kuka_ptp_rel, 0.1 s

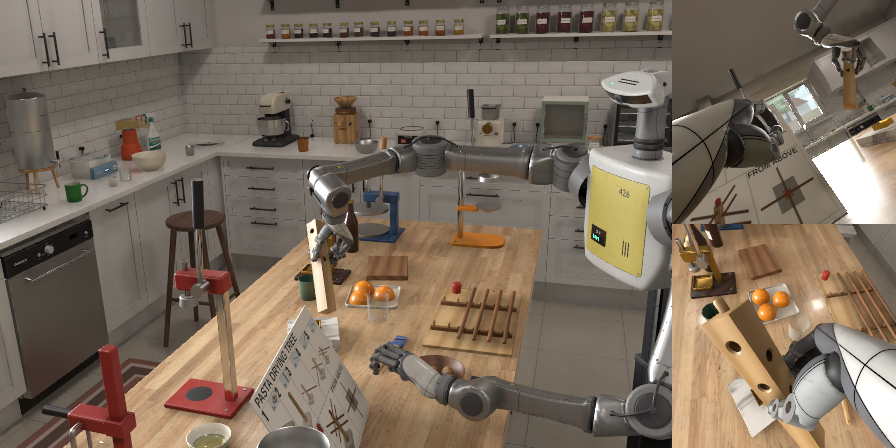R joints 81 55 -80 55 -102 95 1, 744 -424 264, 51 -17 -84, -82 -39 -42, 30, tips 15 27 134, 26 72 135, 7 73 136, -12 47 60. L joints 23 23 -44 87 19 5 18, 690 1 114, 53 -63 -57, -45 36 -81, 0, tips 27 -89 109, 25 -99 118, 5 -91 120, -14 -84 114. Torso joints 913. Base. Camera 1094 1339 942, -21 -93 -31, -97 23 -4

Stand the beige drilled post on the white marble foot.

R: PTP_REL {A1 0.88, A2 -0.93, A3 -1.96, A4 0.55, A5 -3.79, A6 -1.62, A7 -1.10}
R: GRIP(14.7)
